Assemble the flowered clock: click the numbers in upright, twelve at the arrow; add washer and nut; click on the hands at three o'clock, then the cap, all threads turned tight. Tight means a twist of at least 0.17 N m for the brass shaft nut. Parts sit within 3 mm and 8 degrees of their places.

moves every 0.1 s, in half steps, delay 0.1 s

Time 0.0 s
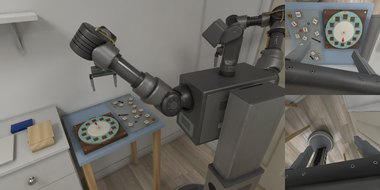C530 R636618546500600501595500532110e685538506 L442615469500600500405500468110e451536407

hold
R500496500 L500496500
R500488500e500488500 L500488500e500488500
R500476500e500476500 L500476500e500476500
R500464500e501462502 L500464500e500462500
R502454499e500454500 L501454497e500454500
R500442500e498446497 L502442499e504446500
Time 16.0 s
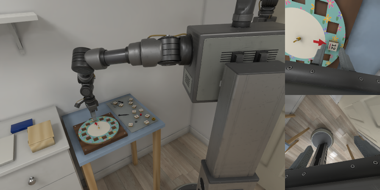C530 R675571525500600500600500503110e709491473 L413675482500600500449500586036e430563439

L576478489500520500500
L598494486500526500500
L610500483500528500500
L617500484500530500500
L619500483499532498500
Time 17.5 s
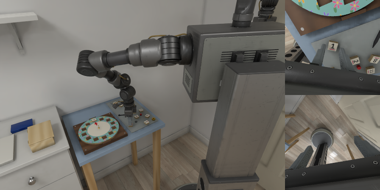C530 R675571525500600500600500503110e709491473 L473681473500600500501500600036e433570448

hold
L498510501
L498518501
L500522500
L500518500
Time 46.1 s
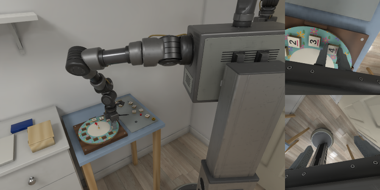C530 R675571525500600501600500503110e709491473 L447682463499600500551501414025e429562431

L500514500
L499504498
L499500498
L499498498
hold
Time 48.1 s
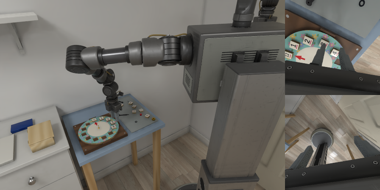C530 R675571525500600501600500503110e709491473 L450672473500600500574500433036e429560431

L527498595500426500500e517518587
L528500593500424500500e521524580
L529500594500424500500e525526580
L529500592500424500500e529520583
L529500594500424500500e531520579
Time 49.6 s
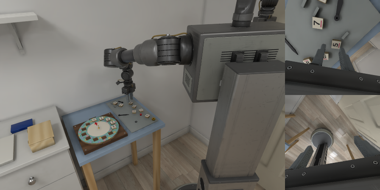C530 R675571525500600500600500503110e709491473 L468680537500600500552500586036e455578486

L501508506
hold
hold
hold
L500508500
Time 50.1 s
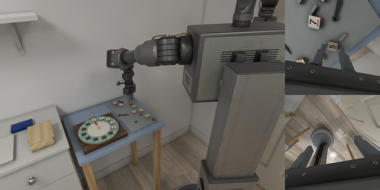C530 R675571525500600501600500503110e709491473 L469681539500600500547500588036e458580488

L500518500
L500522500
L500520500
L502514499
L502510499
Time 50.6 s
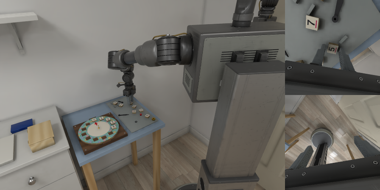C530 R675571525500600501600500503110e709491473 L469685539500600500547500588036e460582489

L500506500
L500502500500500500464
hold
hold
hold
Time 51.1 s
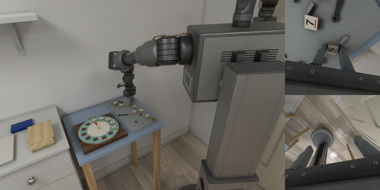C530 R675571525500600501600500503110e709491473 L469686539500600500547500588028e460583489

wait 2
L499496498
L499480498
L499458498500502500500
L497442486500512500500
L492440466500524500500
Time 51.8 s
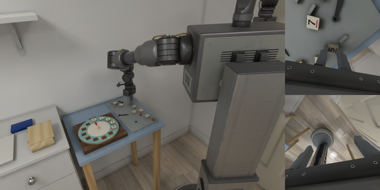C530 R675571525500600500600500503110e709491473 L469683539500600500548500588025e459581488

L484444440500540500500
L477452419499554498500
L470470404499566498500
L469488393499572498500e441466421
L470498391499574498500e447474415
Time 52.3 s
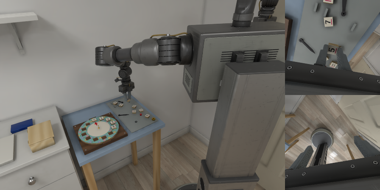C530 R675571525500600500600500503110e709491473 L465671524500600500575500566025e445571475

L470500391500574500500e452478412
L470500391500574500500e458480411
L468500392500576500500
L468500392499576498500
L468500392500576500500
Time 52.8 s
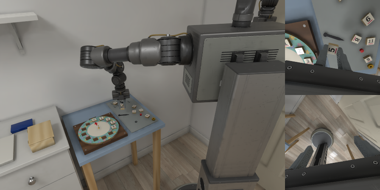C530 R675571525500600500600500503110e709491473 L457670498500600500600500509025e434565454

L470500391500576500500
L468500392500574500500
L470502391499576498500
L469504393500574500500
L471516401500570500500
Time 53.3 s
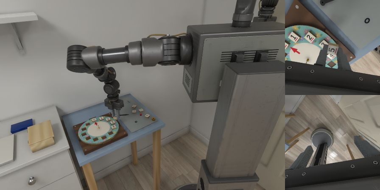C530 R675571525500600500600500503110e709491473 L450671471500600500586500449025e429559431

L473530409500562500500
L479536431500550500500
L487532452500534500500
L492518477500518500500
hold
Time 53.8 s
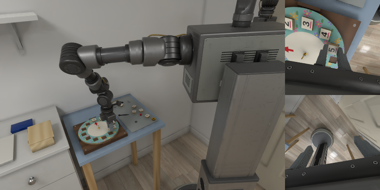C530 R675571525500600501600500503110e709491473 L444677452500600500554500416025e428555420

L500500500
hold
hold
L500506500
L500510500
L502512499
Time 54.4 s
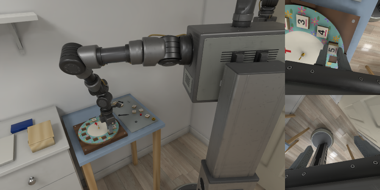C530 R675571525500600501600500503110e709491473 L444678451500600500551500414025e428556421

L502510499
L500510500
L500510500
L500512500
L500514500
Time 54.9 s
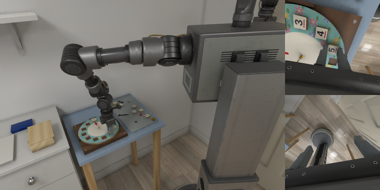C530 R675571525500600501600500503110e709491473 L444681451500600500551500414025e428557423

L500516500
L500518500
L500520500
L500518500
L500510500
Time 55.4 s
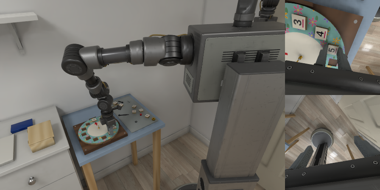C530 R676571525500600501600500503110e710491473 L444682451499600500551501414025e428558424

L499500498
hold
L499498498
hold
hold
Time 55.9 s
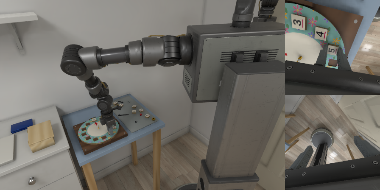C530 R675571525500600501600500503110e709491473 L444682451500600500551500414025e428558423

hold
L500500500500500500511
hold
hold
hold
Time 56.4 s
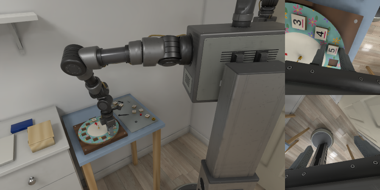C530 R675571525500600501600500503110e709491473 L444682451500600500551500414036e428558423

L500488500
L500470500
L505454509500498500500
L512450525500494500500
L524460553500486500500
L534480580500480500500
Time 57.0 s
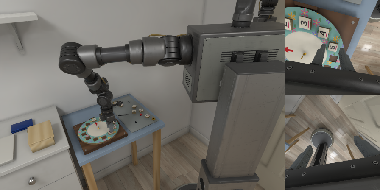C530 R675571525500600501600500503110e709491473 L445673454500600500553500415036e428555420

L544496601500474500500
L550502616499470498500
L552500623498468501500e513538612
L554500623500468500500e522532619
L553498624501468502500
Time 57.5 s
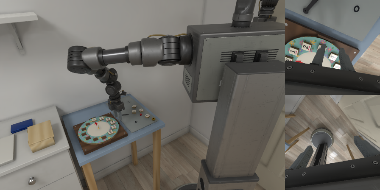C530 R675571525500600501600500503110e709491473 L455672476501600500569500428036e429562437

L555500621500468500500
L554504623500468500500
L553514622500468500500
L550524616500470500500
L548534608500472500500
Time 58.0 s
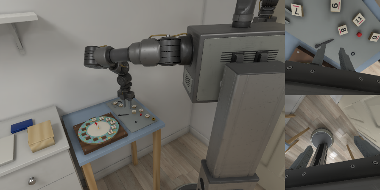C530 R675571525500600501600500503110e709491473 L467673506500600500586500449036e439569465

L539536588500478500500
L531534565500484500500
L518526540501490502500
hold
hold
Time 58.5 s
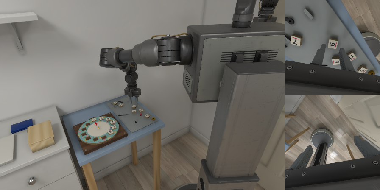C530 R675571525500600500600500503110e709491473 L476681526500600499594500465036e452577482

hold
hold
L500510500
L500520500
L500524500
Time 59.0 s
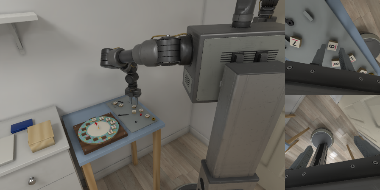C530 R675571525500600501600500503110e709491473 L476682526500600500594500465036e452577483

L498518501
L500514500
L500510500
hold
L500502500500500500464
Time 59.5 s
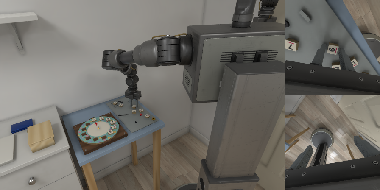C530 R675571525500600501600500503110e709491473 L476686526500600500594500465036e454580483

hold
hold
hold
L500496500
L500478500
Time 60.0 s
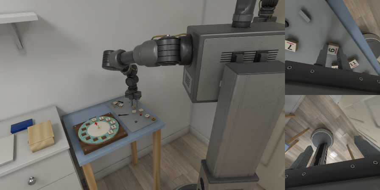C530 R675571525500600501600500503110e709491473 L476687526500600500594500465025e454580483

L498458497
L493444483500504500500
L483440462500508500500
L468442436500514500500e447452443
L457452412499520498500
